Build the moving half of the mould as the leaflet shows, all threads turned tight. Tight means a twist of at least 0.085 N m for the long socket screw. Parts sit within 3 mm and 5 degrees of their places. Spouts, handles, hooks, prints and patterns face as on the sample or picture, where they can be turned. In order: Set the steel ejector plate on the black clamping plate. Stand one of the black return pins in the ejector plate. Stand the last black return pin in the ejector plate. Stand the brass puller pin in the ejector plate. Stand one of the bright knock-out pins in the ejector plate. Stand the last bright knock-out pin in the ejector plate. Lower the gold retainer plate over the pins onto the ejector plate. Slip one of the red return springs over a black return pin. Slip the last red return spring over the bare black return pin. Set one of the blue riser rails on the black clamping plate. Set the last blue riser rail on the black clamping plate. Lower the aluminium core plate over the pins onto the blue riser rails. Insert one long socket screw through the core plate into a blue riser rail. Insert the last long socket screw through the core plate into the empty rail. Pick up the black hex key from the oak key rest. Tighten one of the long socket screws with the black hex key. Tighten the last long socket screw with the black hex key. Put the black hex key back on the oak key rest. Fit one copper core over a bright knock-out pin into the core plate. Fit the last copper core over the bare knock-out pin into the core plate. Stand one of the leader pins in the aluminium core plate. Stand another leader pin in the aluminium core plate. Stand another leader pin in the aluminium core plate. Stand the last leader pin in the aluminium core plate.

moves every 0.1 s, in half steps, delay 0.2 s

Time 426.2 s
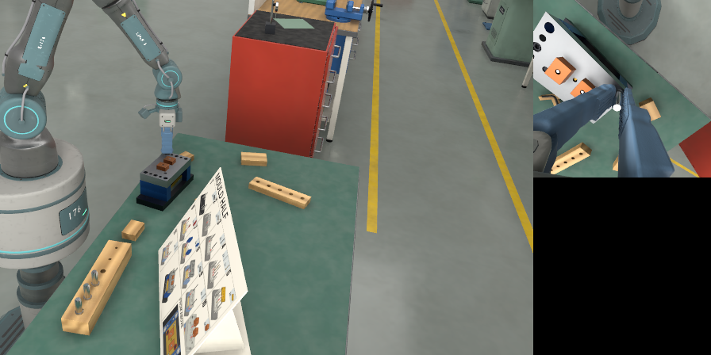C533 R447708598500600500482500598013e390571576

hold
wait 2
R497486497
R497468497
R497438494
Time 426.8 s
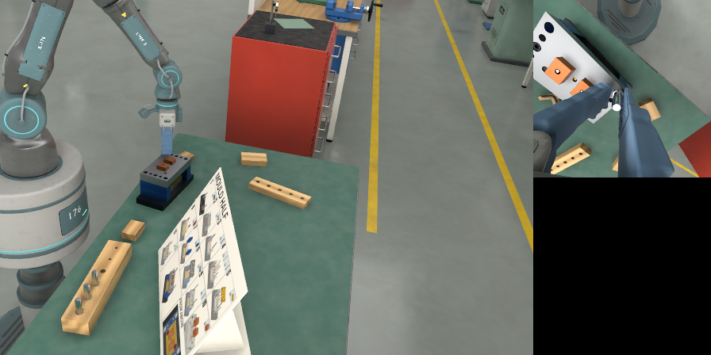C533 R447708598500600500482500598018e390570575

R496420487500498500505
R492432459500494500500
R486460425500492500500
R482490393500488500500
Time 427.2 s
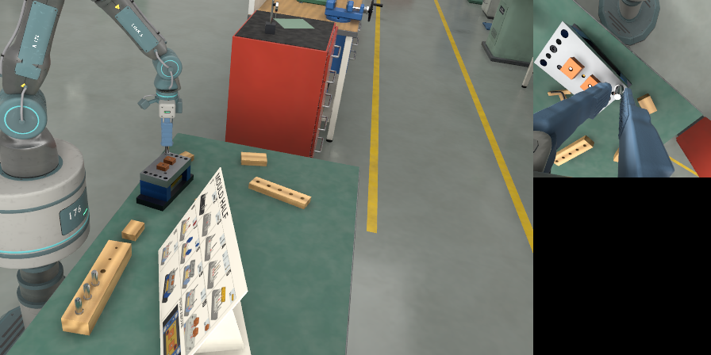C533 R446696597501600500481500598018e380567571

R480506374500484500500
R477516363499482501500
R477518360497484500500
R477518360497484500500
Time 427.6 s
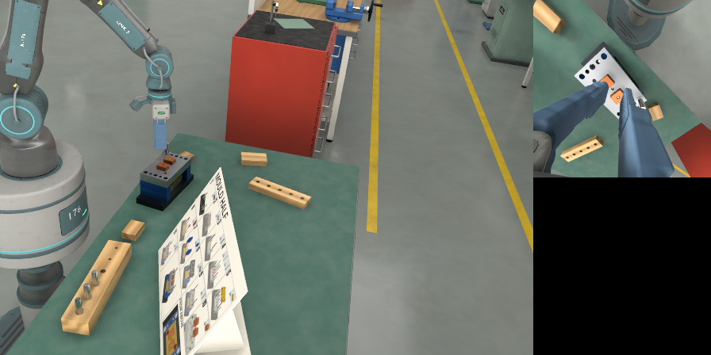C533 R443694575501600501472499596023e375565564

R477516360497484500500
R476518359497482500500
R477518360497482500500
R476518362497482500500
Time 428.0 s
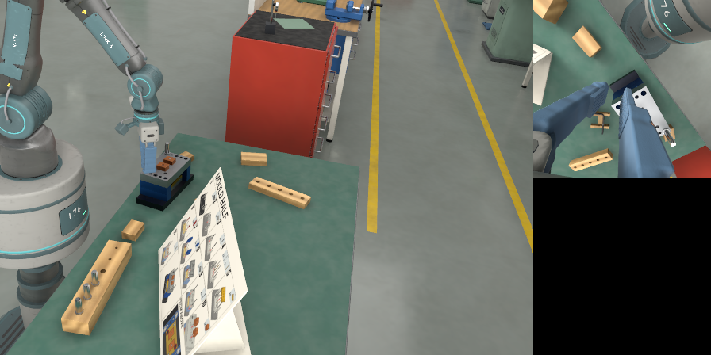C533 R439698548501600502461499592023e375565557

R479516362494484500500
R476518362494484500500
R477518360497484500500
R477518360497482500500
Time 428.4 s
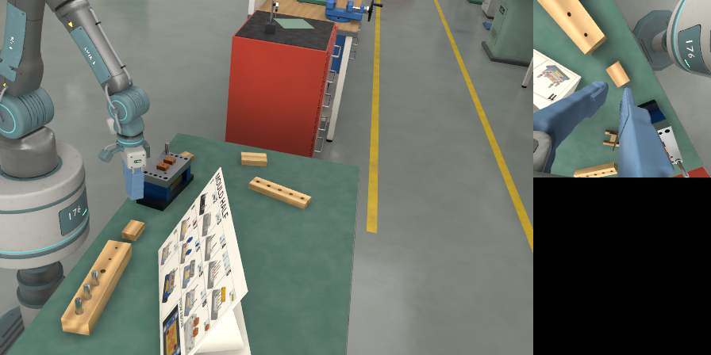C533 R435701520501600501450500587023e379567547

R477516360497482500500
R477516363496482501500
R477516366496484501500
R480516377496486501500
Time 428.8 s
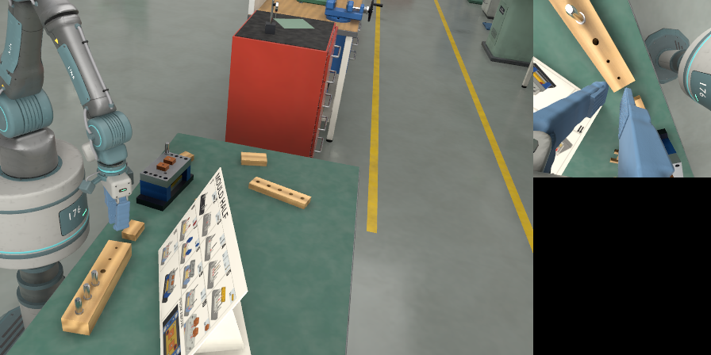C533 R431705492501600501440500580023e384572533

R482514393497488500500
R486510422497490500500
R492504451497494500500
R497500480
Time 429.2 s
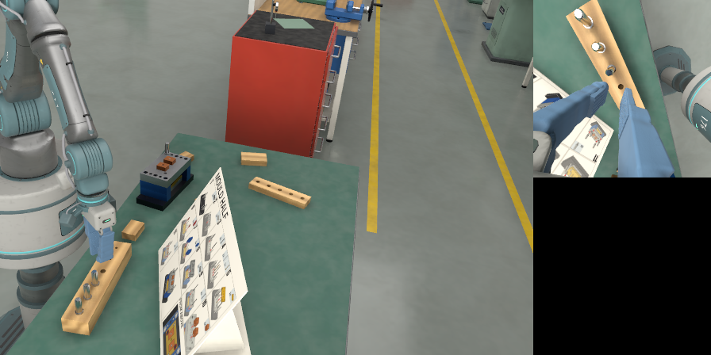C533 R428708468501600501433500574023e386577520

hold
R499500501
hold
hold
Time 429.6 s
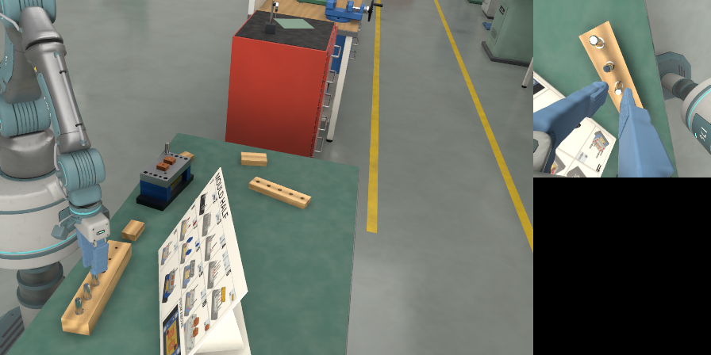C533 R427709464501600500431501573023e386578519

hold
hold
R497496506500498500500
R499496507
hold
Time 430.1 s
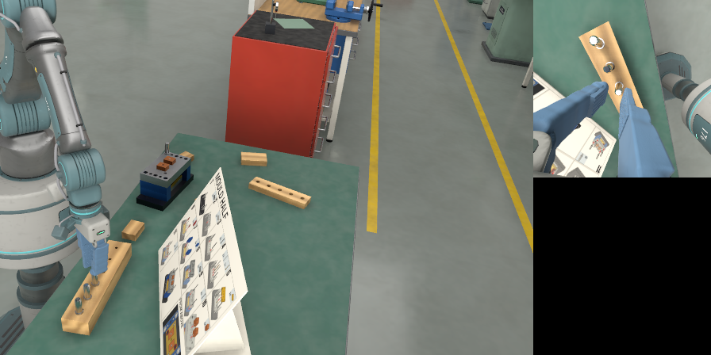C533 R427709464501600500431501572023e386578519

hold
hold
R499512501500502500500
R500530500
R500550500
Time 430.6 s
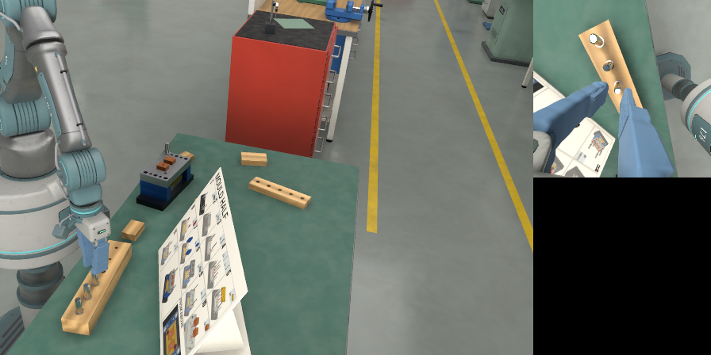C533 R427709465501600500431501572023e387578518

R500556500
R497544503
R497522503
R497504503
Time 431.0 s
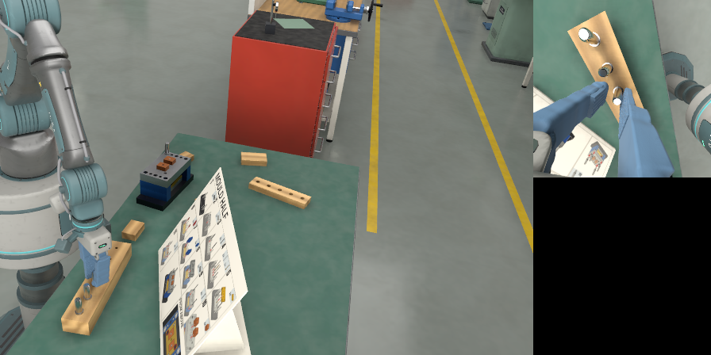C533 R427720464500600500431500573023e391583513

hold
R500498503
R500498503500500500477
hold
hold
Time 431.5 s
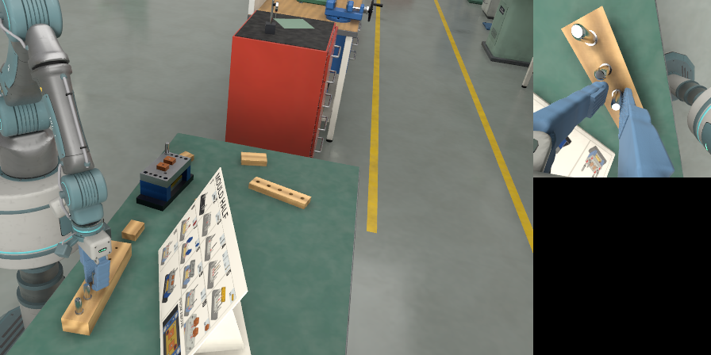C533 R427721464501600500431500573023e391583512

hold
hold
hold
hold
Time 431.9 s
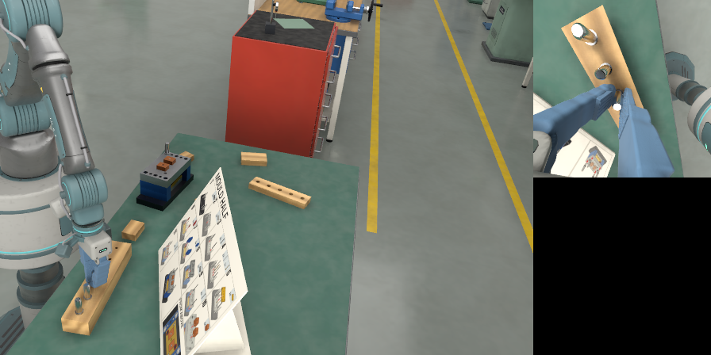C533 R427721464500600500431500573012e391583512

hold
R499482501
R499466504
R503442517499502499500
R507428538500504500500
R519438575500510500500
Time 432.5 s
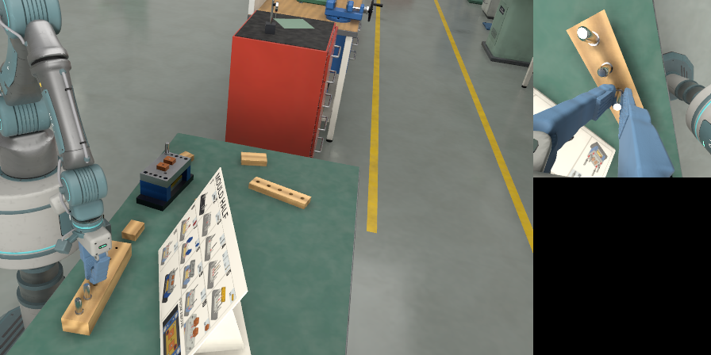C533 R428715465501600500432501573012e389580516

R529460607500514500500
R535478633500516500500
R537482640501516499500
R537484640503518500500
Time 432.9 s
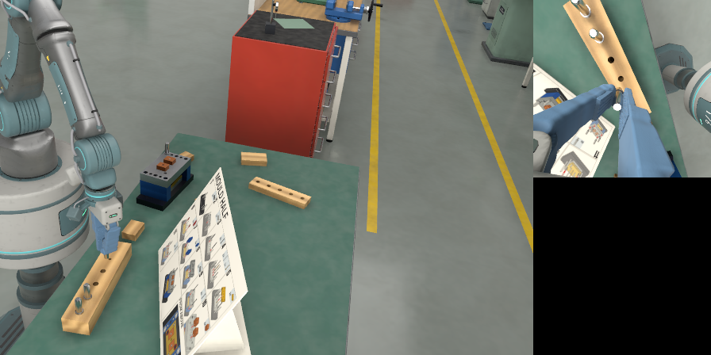C533 R433706484500600499438501579012e386573530

R537484640503518500500
R537482640503518500500
R538482641503518497500
R538482641503518497500
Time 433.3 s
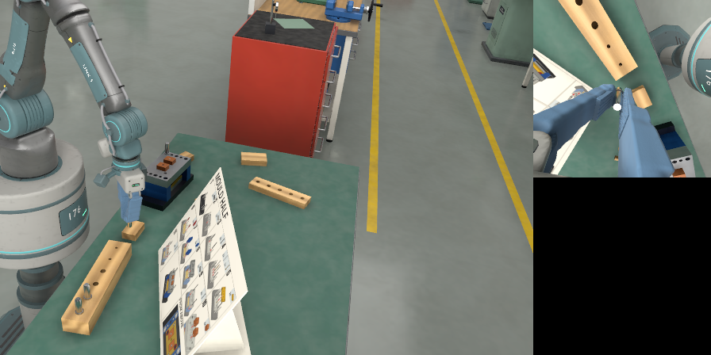C533 R440703512500600499449501586012e385569544

R537484642501516499500
R538484641503516500500
R538484641504518499500
R538486641504518499500
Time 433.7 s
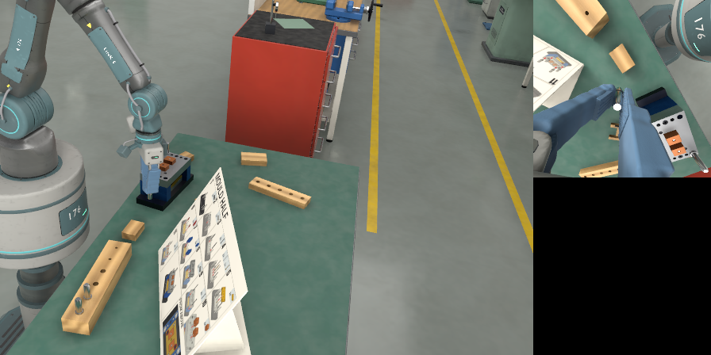C533 R448700540500600498459502591012e384568555

R537488640504518499500
R537492640503518500500
R538494638503518500500
R535496630501516499500
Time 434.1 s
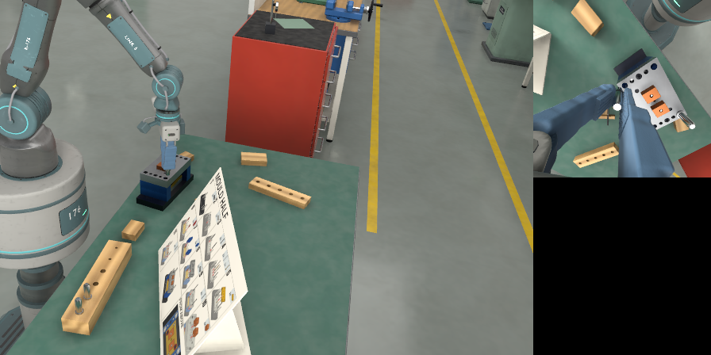C533 R455698568500600499472501596012e387568563

R530498613503512497500
R521498579504510499500
R513498549
R507498521
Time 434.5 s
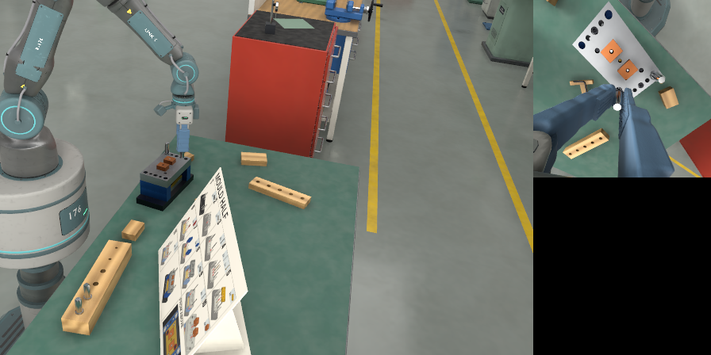C533 R461698590501600499481501598012e392571572

hold
hold
hold
hold
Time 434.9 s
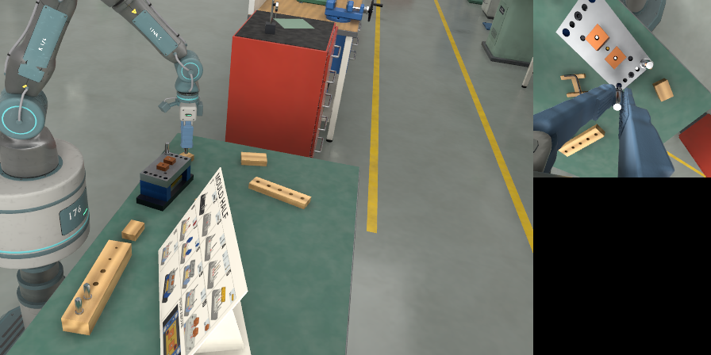C533 R462698593501600501482499598012e393572573

hold
R496498496
hold
hold
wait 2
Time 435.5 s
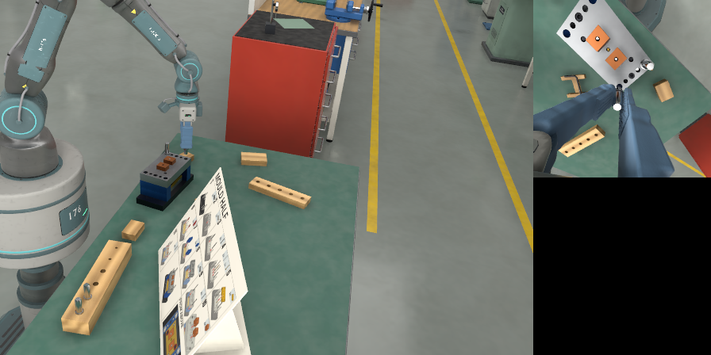C533 R462698593501600501482499598012e393571573

R499500499
R499504499
R499506499
R497506500
R497506500
R497506500
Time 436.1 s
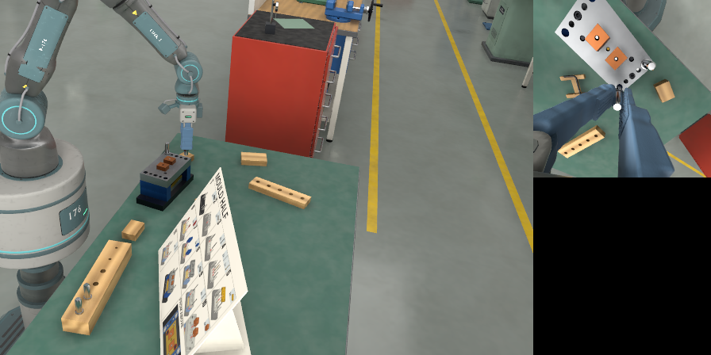C533 R462700593501600501482499598012e394572573

R499506499
R497508497
R497508497
R499508499
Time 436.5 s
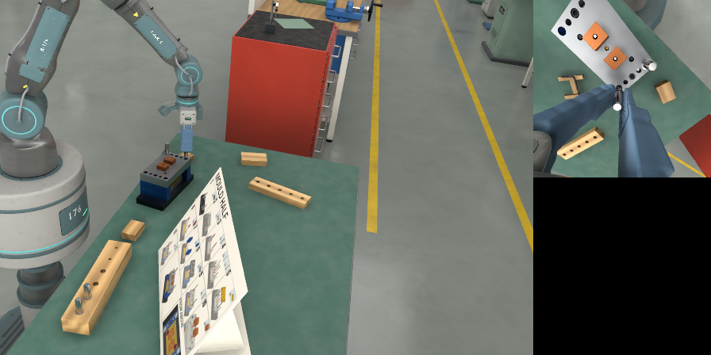C533 R462702593501600501481499598012e396573573

R499508499499502499500
R497510500
R497510500
R497496497
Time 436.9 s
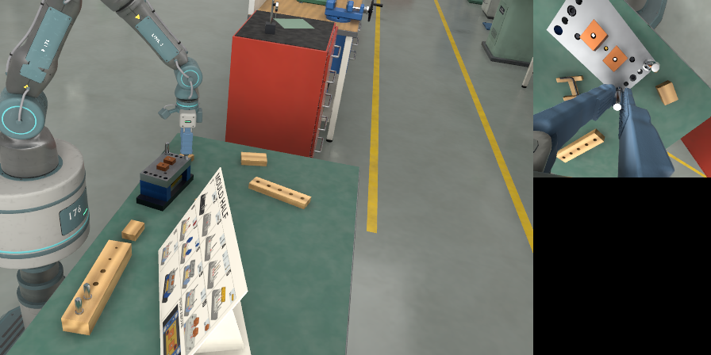C533 R462703593501600500482500598012e397573574

hold
hold
hold
hold
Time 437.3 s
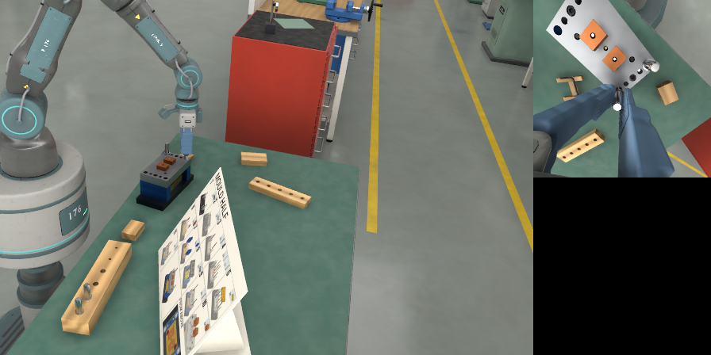C533 R462703593501600500482500598012e397573574

hold
R496498499
R496502499
R496508499
R496512499
R496518499
R499522499
R499526499
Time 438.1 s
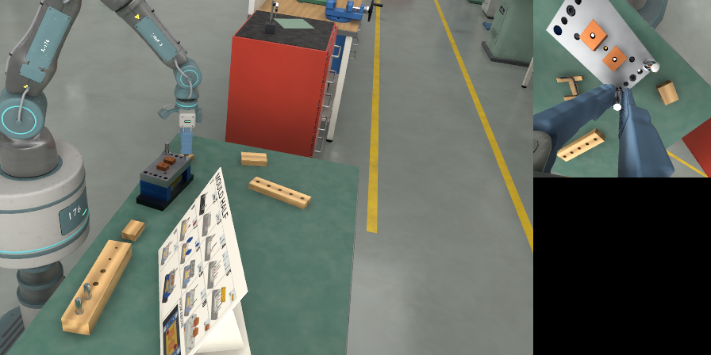C533 R462704593502600500482500598012e397573574

R497530497
R496532499
R496534499
R496532499
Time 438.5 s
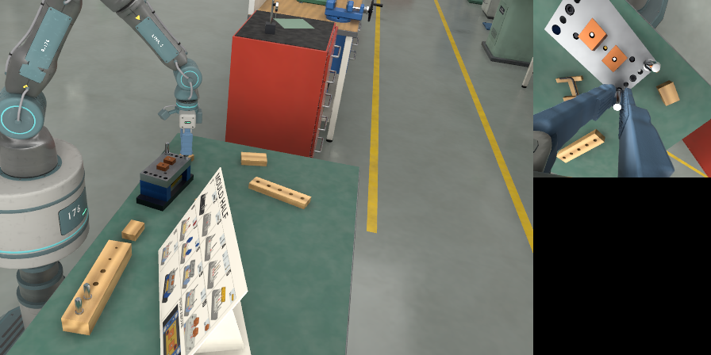C533 R462705593502600500482500598012e398574574

R497532497
R497532497
R497532497
R496530499
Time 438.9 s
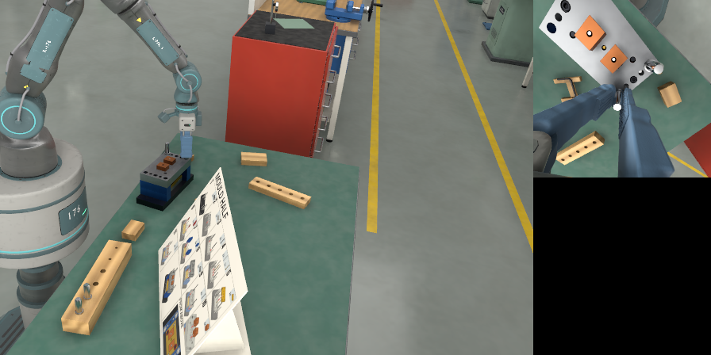C533 R462707593502600500482500598012e400575575

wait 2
R497522497
R497514497
R497506497
R497500497501500501510
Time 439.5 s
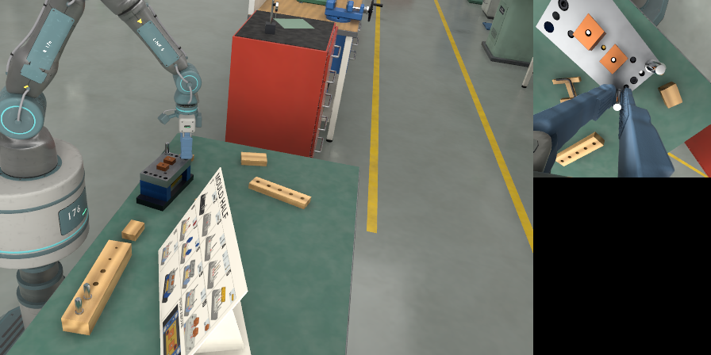C533 R462707593502600500482500598012e400575575

R496498499501500501506
hold
hold
hold
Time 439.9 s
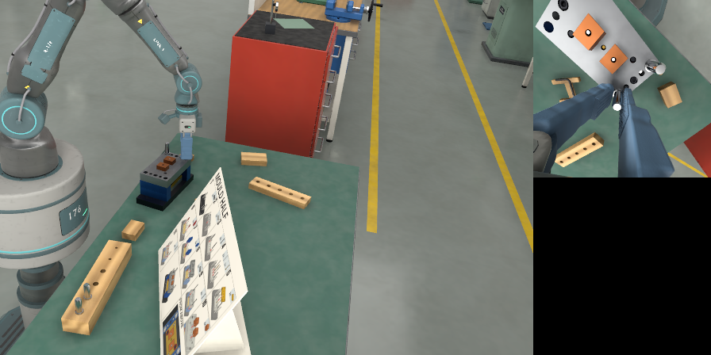C533 R462707593501600501482500598018e399574574

R497498497
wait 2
R499486499
R499468499
R496438496
R493422487499498499505
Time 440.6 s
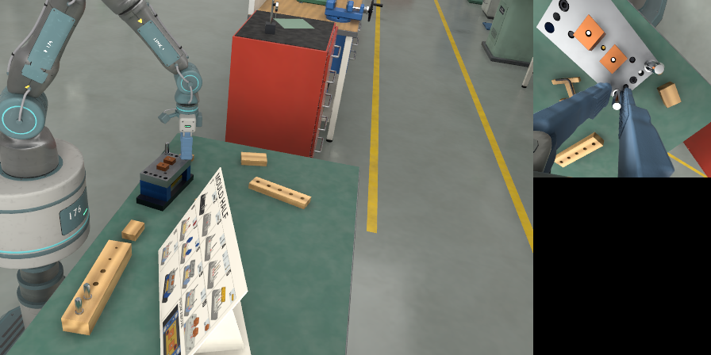C533 R462705593501600501482499598018e398574574

R488430461500494500500
R481456428500490500500
R472484394500488500500
R466500375499486501500
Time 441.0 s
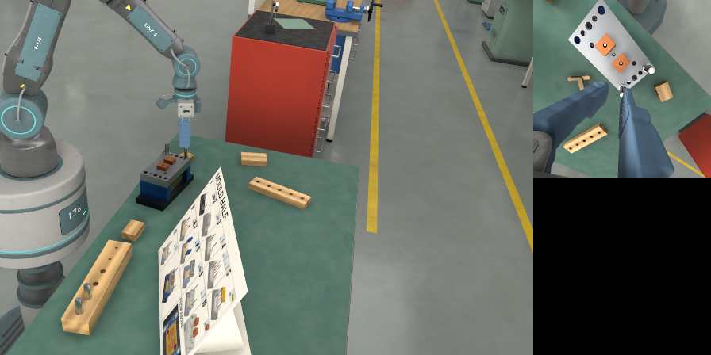C533 R460693586501600501479500598023e388569569

R463508366499486501500
R463510366499484501500
R462510365497484500500
R460510363497484500500
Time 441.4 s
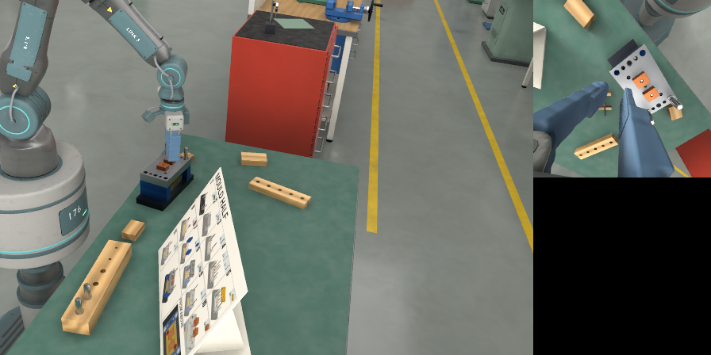C533 R454694560501600501469499595023e382567561

R463510363497484500500
R463510363497484500500
R462510365497484500500
R462510365497484500500
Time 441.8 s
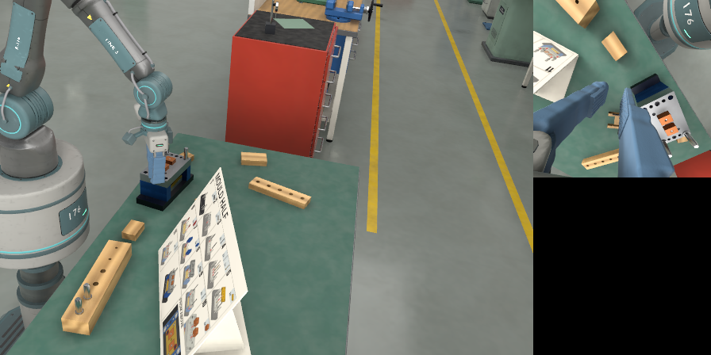C533 R447696533501600501458499591023e380567553

R462510365497484500500
R465510365496486501500
R463510366496486501500
R465510365496484501500
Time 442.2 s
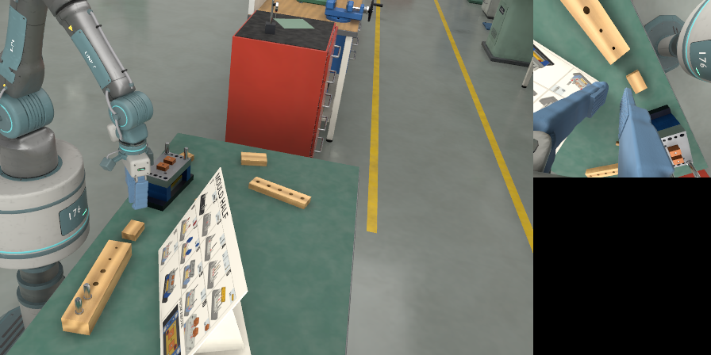C533 R440698506501600501449500586023e382568543

R462510365497484500500
R462510365497484500500
R463510366497484500500
R465512370496484501500
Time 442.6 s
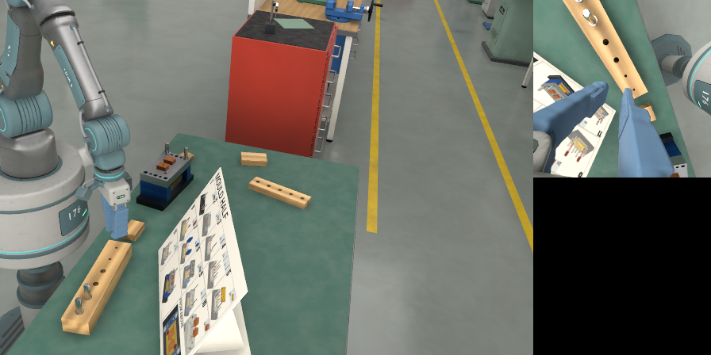C533 R433700479501600501439500580023e384572530

R469520386496488501500
R475528411497490500500
R484534448499494501500
R494532477
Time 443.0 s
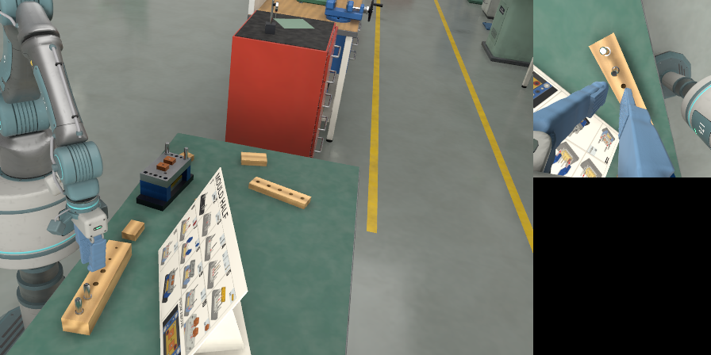C533 R427704456501600501432500574023e385579516

R499520496
hold
hold
hold
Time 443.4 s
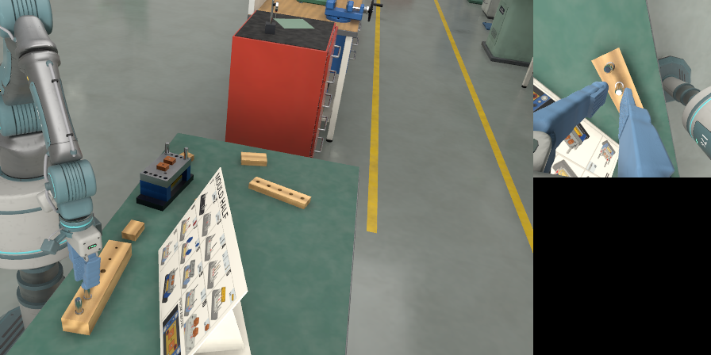C533 R426708453500600500432500573023e387582512

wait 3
R500498506
hold
R500496506
hold
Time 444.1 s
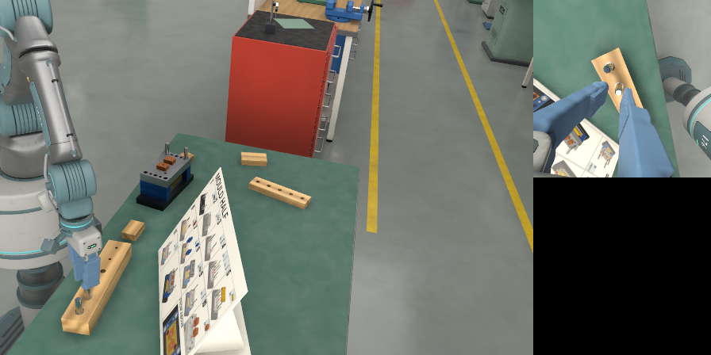C533 R426709453500600500432500573023e387581512

hold
hold
R499514504
R499532504
R499552504
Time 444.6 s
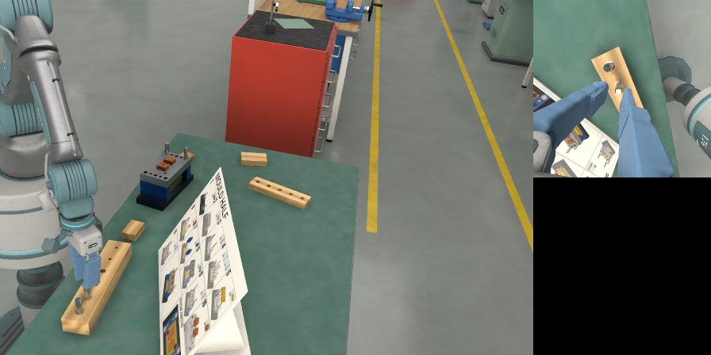C533 R426709453500600500432500573023e387582512

R499556501
R499544501
R499522501
hold
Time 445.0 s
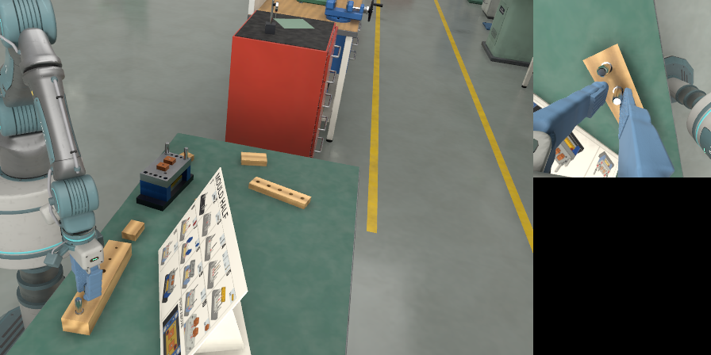C533 R426720454500600500432500573023e390586507

hold
R499498501499500499477
hold
hold
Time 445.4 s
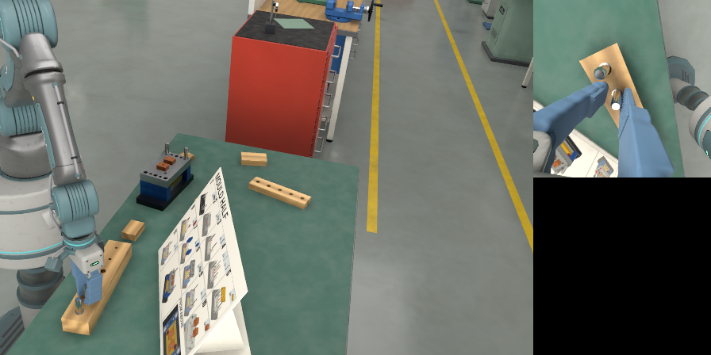C533 R426721454500600500432500573023e390587507

hold
hold
hold
hold
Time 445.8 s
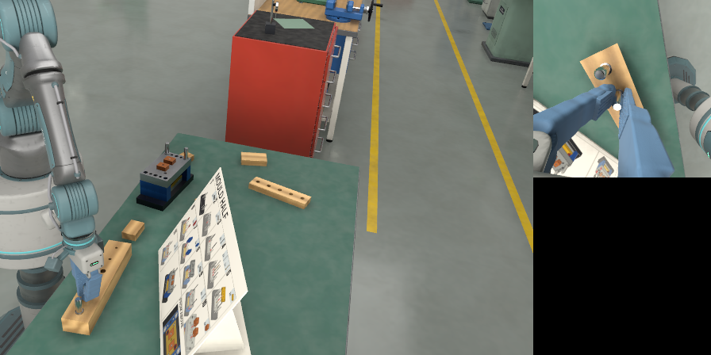C533 R426721454501600500432501573012e390586507

hold
R499484504
R499468504
R502438513
R505420527500502500500
R513424563500508500500
R519446597500516500500
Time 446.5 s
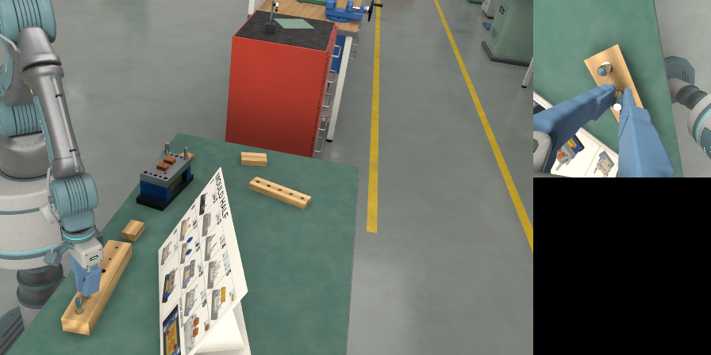C533 R426713455501600499432501573012e387581513

R528470623500518500500
R531482631501520501500
R531490637503520500500
R531490637503520500500
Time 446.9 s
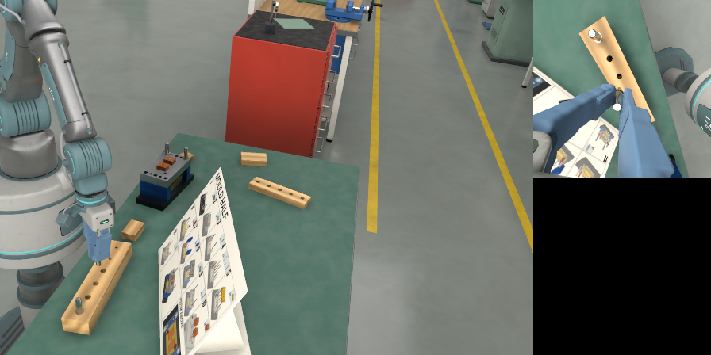C533 R431704474501600498439502580012e385573528

R530490638501520499500
R531488637501520499500
R531490637503520497500
R531490637504520499500
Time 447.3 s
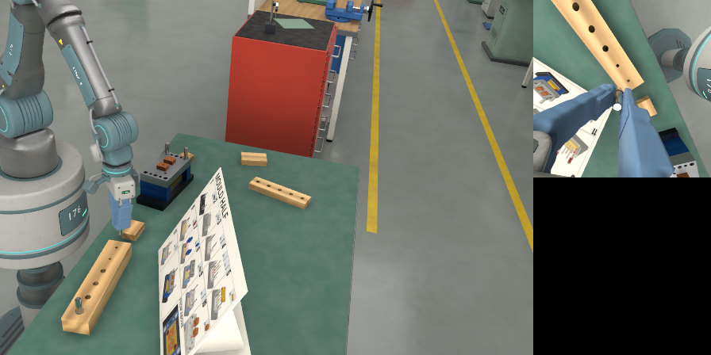C533 R437702501500600498452502588012e383569542

R530490638504520499500
R531490640503520500500
R533490638501520499500
R531490634501520499500
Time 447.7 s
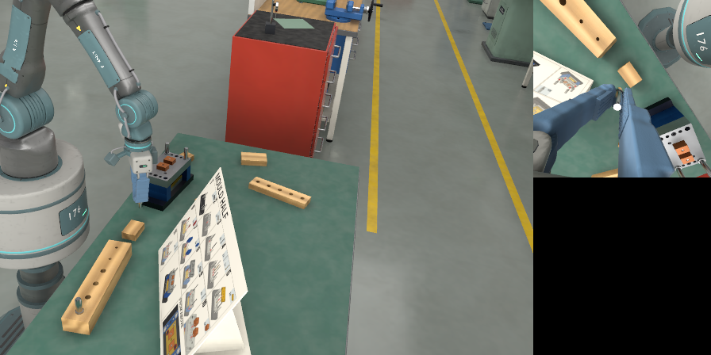C533 R443700529501600499465501594012e382567552

R528490623504518499500
R524492607504516499500
R518494579504512499500
R510496549503508500500
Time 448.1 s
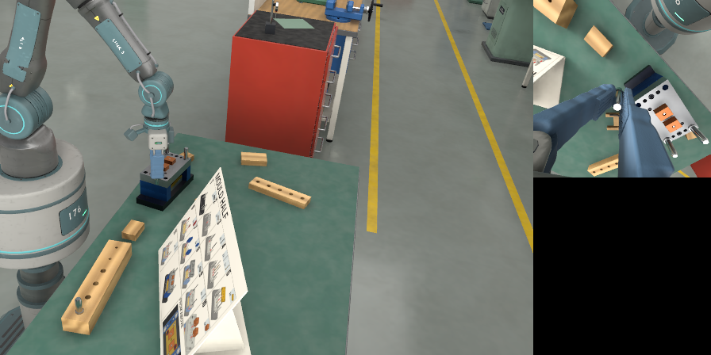C533 R449699554501600499477501597012e383567560

R504496521
R501498507
hold
hold
